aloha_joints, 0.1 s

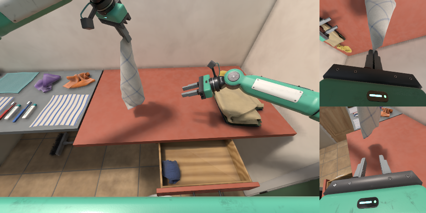R joints 77 56 -86 105 127 -36 -54, 602 -123 1029, 18 86 -47, 98 -21 0, 37. L joints 109 37 -85 93 96 -79 -158, 667 126 1249, 38 -29 -88, 59 81 -1, 2. Torso joints 656. Base. Head 0 48. Camera 135 -1 1445, 67 0 -75, 0 -100 0
[1.908, 0.653, -1.476, 1.619, 1.680, -1.385, -2.762, 0.02, 1.337, 0.974, -1.493, 1.837, 2.216, -0.629, -0.950, 0.34, 0.656, 0.000, 0.000, 0.000, -0.001, 0.839]

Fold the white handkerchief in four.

[1.915, 0.649, -1.483, 1.627, 1.664, -1.389, -2.708, 0.00, 1.337, 0.974, -1.493, 1.837, 2.216, -0.629, -0.950, 0.34, 0.656, 0.000, 0.000, 0.000, -0.003, 0.839]
